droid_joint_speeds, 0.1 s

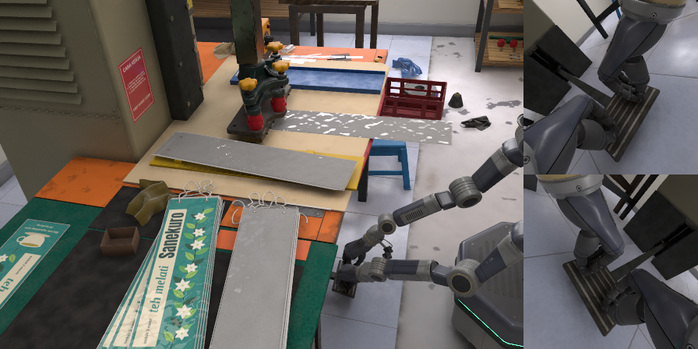R joints -5 38 -28 26 40 -21 -26, 621 -39 73, 9 5 -99, 88 47 10, 0, tips 14 43 124, 21 50 124, 4 46 123, -12 49 120, -28 53 109. L joints -4 37 -25 27 37 -21 -26, 622 46 73, 10 -5 -99, -88 46 -11, 0, tips 14 -42 125, 21 -48 124, 4 -47 123, -12 -49 121, -27 -53 109. Torso joints 14. Base. Camera 422 1336 1580, 29 -75 -59, -95 -30 -9

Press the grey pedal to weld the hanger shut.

[0.15, -0.14, -0.06, 0.48, -0.52, -0.26, 0.50, 1.00, 0.000, 0.000, 0.000, 0.000, 0.000, 0.000, 0.000, 0.000, 0.000, 0.000, 0.000, 0.000, 0.000, 0.000, 0.000, 0.12, -0.13, -0.04, 0.44, -0.45, -0.25, 0.43, 1.00, 0.000, 0.000, 0.000, 0.000, 0.000, 0.000, 0.000, 0.000, 0.000, 0.000, 0.000, 0.000, 0.000, 0.000, 0.000, 0.000, 0.000, 0.000, 0.00]
